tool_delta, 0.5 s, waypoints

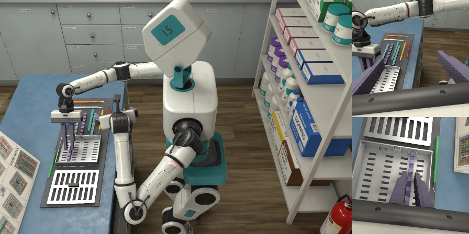R -464 1247 1077, 1 86 -51, -100 0 -3, 18. L -234 1025 1067, -23 57 79, 95 -3 30, 128. Base. Camera 1299, 1 70 72, 100 -2 0

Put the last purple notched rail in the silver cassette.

R432484418501499500508 L500500500 B500500500
